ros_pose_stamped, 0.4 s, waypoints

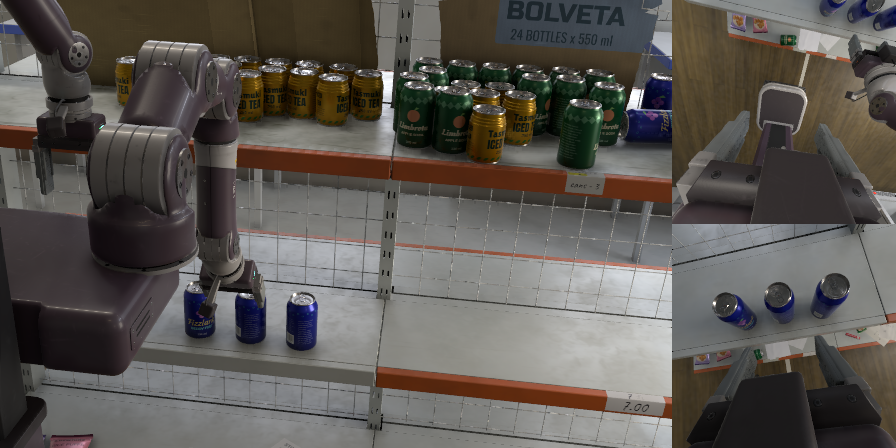R 512 -194 701, 59 -1 -81, 0 -100 1, 84. L 349 28 973, 0 0 -100, 0 -100 0, 94. Camera -783 -511 1472, 90 9 -42, 12 -99 4
right_pose: {position: {x: 0.5117, y: -0.1943, z: 0.7011}, orientation: {x: 0.952, y: 0.001, z: 0.308, w: 0.004}}
right_gripper: {position: 0.0841}
left_pose: {position: {x: 0.3492, y: 0.0282, z: 0.9728}, orientation: {x: -1.000, y: 0.000, z: 0.001, w: 0.001}}
left_gripper: {position: 0.0940}

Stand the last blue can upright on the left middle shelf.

right_pose: {position: {x: 0.4918, y: -0.1946, z: 0.7082}, orientation: {x: 0.952, y: 0.001, z: 0.305, w: 0.004}}
left_pose: {position: {x: 0.3494, y: 0.0279, z: 0.9727}, orientation: {x: -1.000, y: 0.000, z: 0.000, w: 0.000}}
